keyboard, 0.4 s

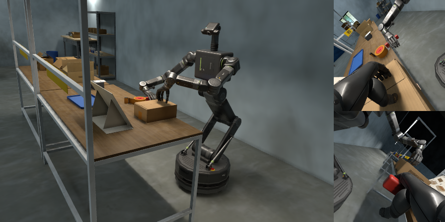R -84 730 2311, 25 89 -38, 50 -45 -74, 70, tips 15 4 125, 21 89 126, 4 89 126, -12 90 122, -28 92 108. L 7 592 1982, -1 100 0, 56 0 -83, 51, tips 15 -13 124, 21 -78 125, 4 -81 125, -13 -81 122, -27 -83 109. Base. Camera 1491, 2 32 95, 100 -5 0

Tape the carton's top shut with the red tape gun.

R> x12 index 2 -13 1 middle -1 -10 2 ring -2 -12 2 little -4 -2 1 L> x1 thumb 1 0 1 index 0 -3 1
